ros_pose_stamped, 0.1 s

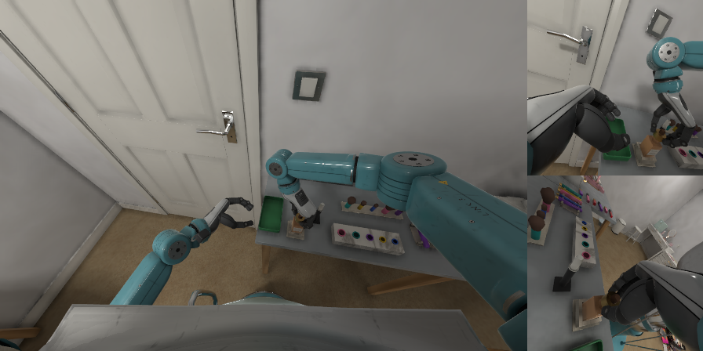R 386 -122 117, 0 0 -100, -76 -64 0, 23, tips 15 27 124, 21 65 126, 4 65 125. L 367 49 172, 8 -88 -47, -100 -9 0, 38, tips 15 -21 124, 21 -73 125, 4 -74 125. Base. Camera 119 1 677, 63 1 -78, 1 -100 0
right_pose: {position: {x: 0.3863, y: -0.1222, z: 0.1169}, orientation: {x: -0.907, y: 0.422, z: -0.002, w: 0.001}}
right_gripper: {position: 0.0233}
right_thumb: {thumb_x: 0.0154, thumb_y: 0.0266, thumb_z: 0.1242}
right_index: {index_x: 0.0208, index_y: 0.0654, index_z: 0.1258}
right_middle: {middle_x: 0.0036, middle_y: 0.0645, middle_z: 0.1252}
left_pose: {position: {x: 0.3669, y: 0.0494, z: 0.1720}, orientation: {x: 0.634, y: -0.577, z: 0.380, w: 0.347}}
left_gripper: {position: 0.0378}
left_thumb: {thumb_x: 0.0148, thumb_y: -0.0207, thumb_z: 0.1239}
left_index: {index_x: 0.0211, index_y: -0.0733, index_z: 0.1253}
left_middle: {middle_x: 0.0042, middle_y: -0.0736, middle_z: 0.1253}
base: {forward: 0.0000, left: 0.0000, turn_left: 0.000}

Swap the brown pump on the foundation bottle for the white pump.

right_pose: {position: {x: 0.3863, y: -0.1222, z: 0.1309}, orientation: {x: -0.907, y: 0.422, z: -0.002, w: 0.001}}
right_gripper: {position: 0.0079}
right_thumb: {thumb_x: 0.0166, thumb_y: 0.0401, thumb_z: 0.1210}
right_index: {index_x: 0.0211, index_y: 0.0553, index_z: 0.1225}
right_middle: {middle_x: 0.0043, middle_y: 0.0602, middle_z: 0.1234}
left_pose: {position: {x: 0.3690, y: 0.0344, z: 0.1681}, orientation: {x: 0.630, y: -0.578, z: 0.381, w: 0.351}}
left_gripper: {position: 0.0380}
left_thumb: {thumb_x: 0.0148, thumb_y: -0.0203, thumb_z: 0.1240}
left_index: {index_x: 0.0211, index_y: -0.0735, index_z: 0.1253}
left_middle: {middle_x: 0.0042, middle_y: -0.0735, middle_z: 0.1254}
